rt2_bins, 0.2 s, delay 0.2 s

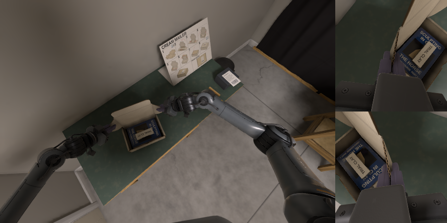R 525 -6 173, 26 66 -70, 94 -35 2, 6. L 455 259 174, 56 -45 -70, -64 -77 -1, 7. Base. Head -8 68. Camera 216 -8 885, 37 -5 -93, -14 -99 0

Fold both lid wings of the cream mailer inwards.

0 123 130 128 130 125 100 255 125 123 127 127 124 158 255 128 128 128 128 128
